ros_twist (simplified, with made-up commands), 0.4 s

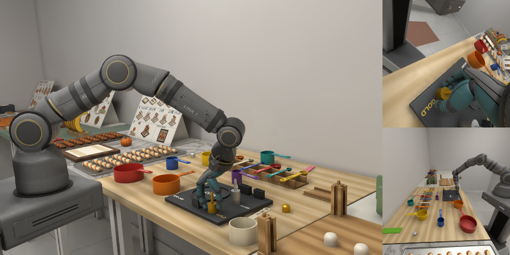R 340 -342 35, -2 -20 -98, 11 97 -20, 32, tips 12 17 104, 17 62 106, 3 61 105. Base. Camera -470 -929 444, 77 61 -19, 61 -79 -6

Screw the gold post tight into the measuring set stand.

twist: {linear: {x: -0.002, y: 0.000, z: -0.002}, angular: {x: 0.01, y: 0.00, z: 0.17}}
gripper: {position: 0.020}
thumb: {thumb_x: 0.001, thumb_y: 0.014, thumb_z: 0.000}
index: {index_x: 0.000, index_y: -0.014, index_z: 0.002}
middle: {middle_x: -0.002, middle_y: -0.016, middle_z: -0.001}
cmd_vel: {linear: {x: 0.000, y: 0.000}, angular: {z: 0.000}}
